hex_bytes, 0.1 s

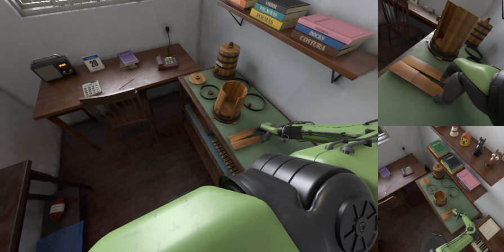R 409 684 364, -14 99 -7, -38 2 92, 27, tips 15 18 125, 15 76 125, 6 44 74, -10 40 66. Base. Camera 1528, 0 84 54, 100 0 0

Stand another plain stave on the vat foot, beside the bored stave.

7FE80C80F7FA7E281CB8D800800800800800800800800800800800800800800800
